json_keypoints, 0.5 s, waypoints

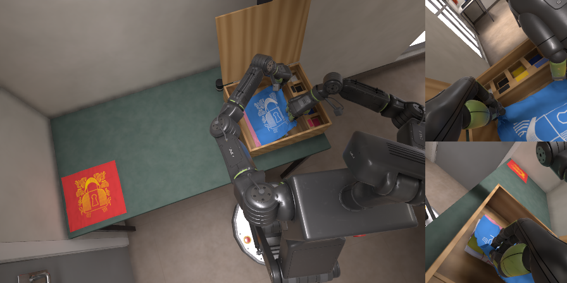R 408 -36 127, 1 0 -100, -24 97 0, 0, tips 18 48 120, 22 59 125, 5 38 120, -12 48 122, -28 49 109. L 569 -2 134, 0 -1 -100, -21 98 -1, 0, tips 13 -52 122, 22 -48 125, 2 -48 126, -12 -47 121, -28 -49 109. Base. Camera -19 337 1194, 32 -1 -95, -12 -99 -3
{"right": {"points": [406.9, -36.4, 247.1, 410.9, -45.9, 127.1, 406.1, -26.5, 127.1], "thumb": [17.8, 48.1, 119.8], "index": [21.5, 59.3, 124.8], "middle": [5.0, 38.0, 120.1], "ring": [-12.2, 47.6, 121.8], "little": [-27.9, 49.3, 108.9]}, "left": {"points": [569.0, -1.2, 253.5, 566.5, 7.8, 133.5, 570.7, -11.7, 133.6], "thumb": [13.3, -52.4, 122.4], "index": [22.2, -48.3, 125.1], "middle": [1.9, -48.2, 125.6], "ring": [-12.5, -47.1, 121.4], "little": [-28.0, -49.3, 109.2]}, "base": [0.0, 0.0, 0.000]}

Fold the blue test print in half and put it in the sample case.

{"right": {"points": [406.0, -33.6, 246.4, 410.0, -43.2, 126.5, 405.2, -23.7, 126.4], "thumb": [19.3, 67.6, 108.7], "index": [20.3, 43.0, 118.3], "middle": [5.2, 38.3, 120.3], "ring": [-12.2, 47.9, 121.8], "little": [-27.8, 49.3, 108.9]}, "left": {"points": [569.3, 1.7, 254.0, 566.4, 11.6, 134.0, 570.6, -8.0, 134.0], "thumb": [19.4, -81.1, 105.0], "index": [18.1, -29.1, 115.4], "middle": [4.9, -38.6, 119.9], "ring": [-12.5, -47.2, 121.4], "little": [-27.9, -49.3, 109.2]}, "base": [-0.1, 0.7, 0.000]}
